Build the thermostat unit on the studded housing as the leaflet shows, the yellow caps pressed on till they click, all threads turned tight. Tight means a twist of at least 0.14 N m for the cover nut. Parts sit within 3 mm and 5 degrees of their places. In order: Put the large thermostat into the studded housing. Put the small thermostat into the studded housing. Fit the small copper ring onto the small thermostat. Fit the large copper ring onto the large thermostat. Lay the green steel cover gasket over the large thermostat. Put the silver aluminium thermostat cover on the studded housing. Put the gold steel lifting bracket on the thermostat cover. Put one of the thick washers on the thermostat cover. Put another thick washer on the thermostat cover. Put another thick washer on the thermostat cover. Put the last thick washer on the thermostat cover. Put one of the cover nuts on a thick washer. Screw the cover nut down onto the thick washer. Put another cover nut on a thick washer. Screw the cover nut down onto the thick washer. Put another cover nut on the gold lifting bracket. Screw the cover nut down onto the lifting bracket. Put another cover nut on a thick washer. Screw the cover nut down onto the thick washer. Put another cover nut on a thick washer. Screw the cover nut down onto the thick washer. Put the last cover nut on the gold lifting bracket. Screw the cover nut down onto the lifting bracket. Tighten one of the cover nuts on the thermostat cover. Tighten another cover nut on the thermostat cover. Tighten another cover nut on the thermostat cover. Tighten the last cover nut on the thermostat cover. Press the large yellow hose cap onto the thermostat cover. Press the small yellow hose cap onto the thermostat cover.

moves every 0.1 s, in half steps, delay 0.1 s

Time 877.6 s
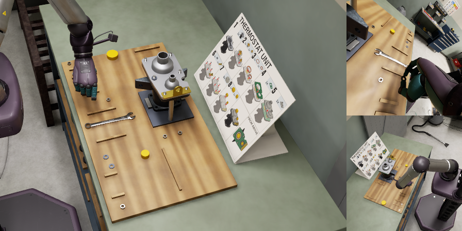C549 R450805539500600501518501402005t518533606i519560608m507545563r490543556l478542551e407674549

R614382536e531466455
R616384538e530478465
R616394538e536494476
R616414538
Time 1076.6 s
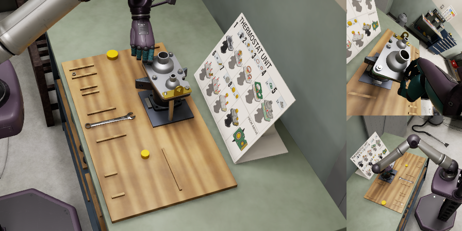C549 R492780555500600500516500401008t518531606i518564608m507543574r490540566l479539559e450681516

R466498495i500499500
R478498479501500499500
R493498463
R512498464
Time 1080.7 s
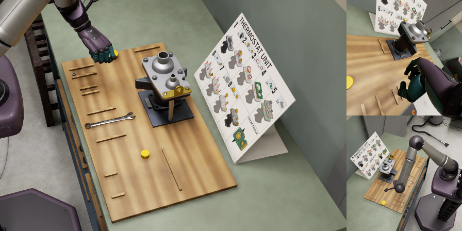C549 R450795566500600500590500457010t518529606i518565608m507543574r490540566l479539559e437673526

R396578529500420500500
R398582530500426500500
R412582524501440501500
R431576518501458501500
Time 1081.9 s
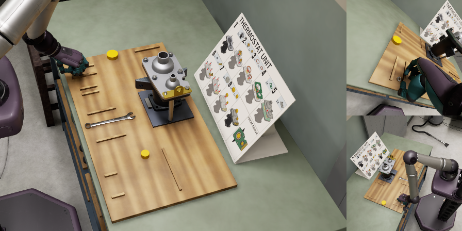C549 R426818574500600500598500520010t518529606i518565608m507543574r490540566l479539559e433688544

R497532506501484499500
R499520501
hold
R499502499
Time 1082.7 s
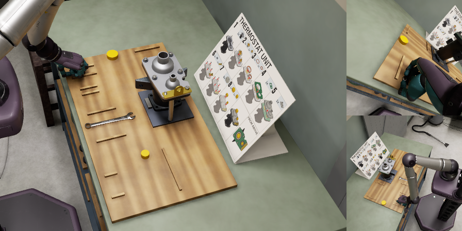C549 R426822576501600501596499527006t517532607i518563608m507543574r490540566l479539559e433692545

hold
Ri500495500
Rt500499499i500499499
Rt501502498i501497498m500500498r500500498l500500499
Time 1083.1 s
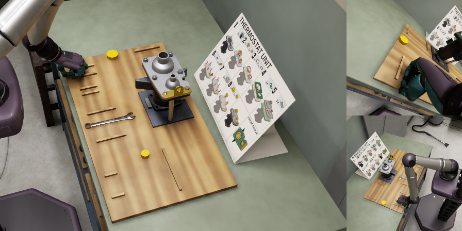C549 R426822576501600501596499527004t517533607i518560608m507543574r490540566l479539559e433692545

Rt501504498i501495498m500500497r500500497l500500497
Rm500500497
Rm500500497r500500497
Rt500504499i500495499m500500497r500500497l501501498
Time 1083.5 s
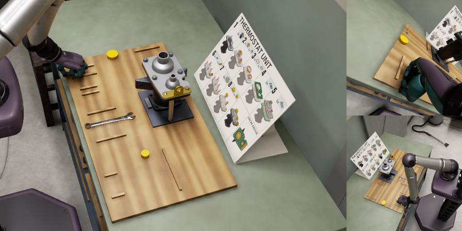C549 R426822576501600501596499527002t518534606i519559607m507543571r490540563l479539556e433692546

Rt500504498m500500497l501501498
Ri501495498m500500497r500500497l501501498
Rm500500497l500500498
Rt501505498m500500497r500501497l500500498
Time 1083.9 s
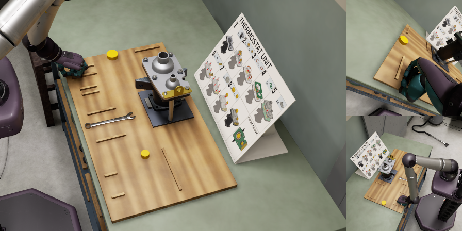C549 R426822576501600501596499527002t517534606i518559607m507544568r491540560l479540554e433692546

hold
Rm500500497l500501498
Rm500501498r499501498
R504490493499502501500
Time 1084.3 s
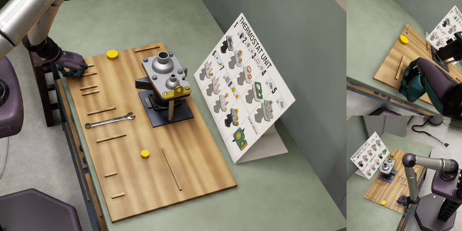C549 R426822576501600501596499527002t518534606i519559607m507544564r491541557l479541552e433692546

R515472484499506501500
R539448468500516500500
R565432449500530500500
R590424431500546500500
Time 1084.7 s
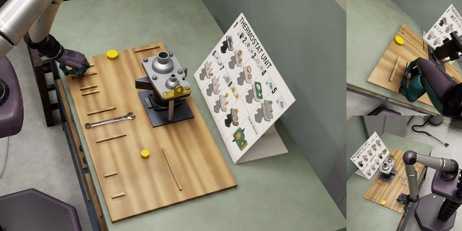C549 R431816572500600500598500520002t518534606i519558607m507544563r490542556l478541551e434685540

R609418416500564500500
R620414410500578500500
R623414404500586500500
R625412406500588500500e513440399
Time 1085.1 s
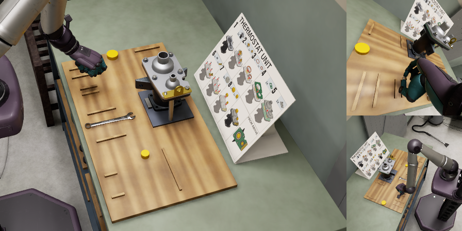C549 R450802558500600501598500480002t518534606i519558607m507544563r490542556l478541551e437672525

R626412404500588500500
R626410404500584500500
R627410403500576500500
R627414403500560500500
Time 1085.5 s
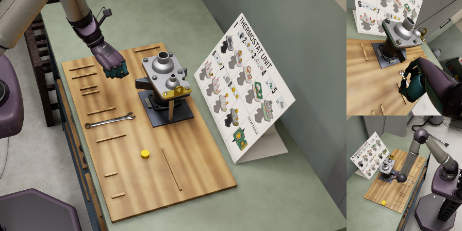C549 R471788542501600501577500436002t518534606i519558607m507544563r490542556l478541551e438663508

R630418400500538500500
R630430400499520501500
R631448398
R620472407
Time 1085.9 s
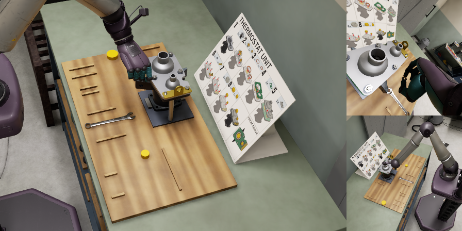C549 R493776526500600500565500424002t518534606i519558607m507544563r490542556l478541551e438659495

R604496419
R575506441
R541508465
R515502484500500497500
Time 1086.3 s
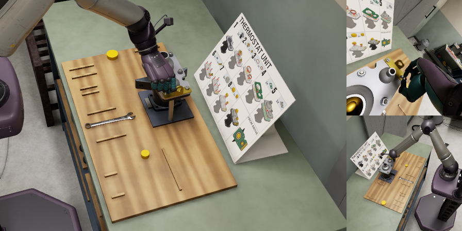C549 R507776515499600500565501424002t518534606i519558607m507544563r490542556l478541551e442662490

R501500496
hold
hold
hold
hold
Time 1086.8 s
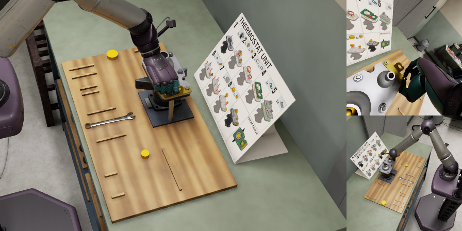C549 R508776515500600500565500424002t518534606i519558607m507544563r490542556l478541551e442662490

R497500500
hold
hold
R497498500
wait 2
R499500499
R499502499
R499504499
R499504499
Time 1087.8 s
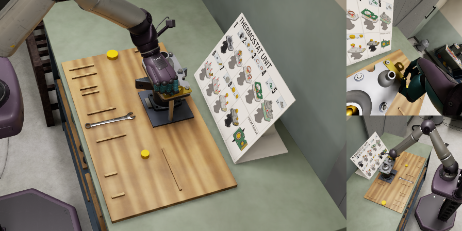C549 R508776515500600500565500424002t518534606i519558607m507544563r490542556l478541551e442662490

R499504499
R499506499
R499506499
R499506499
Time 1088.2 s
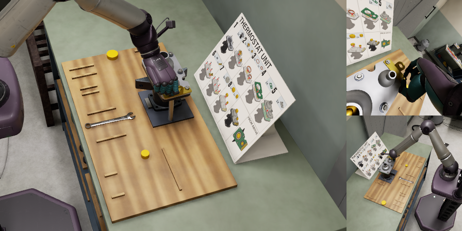C549 R508777515500600500565500424002t518534606i519558607m507544563r490542556l478541551e443663490

hold
hold
hold
Rt500503499r500501500l500501500
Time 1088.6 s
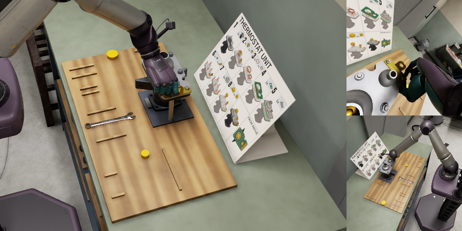C549 R508778515500600500565500424002t518534606i519558607m507544563r490542556l478541551e443663490

Rt500501500i500499500l500501500
Rt500499500i500501500r500499500l500499500
Rt500496501i500504500r500499500l500499500
Rt500496500
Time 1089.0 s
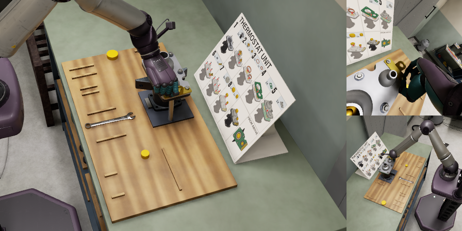C549 R508778515500600500565500424004t518533606i518559607m507544563r490542556l478541551e443663490

Rt500498500m500500501
R498500496i499502500m500499505r500499502l501498502
R501506490500508500500m500500506r500499506l501499505
R507510484500516503500m500500506r500499505
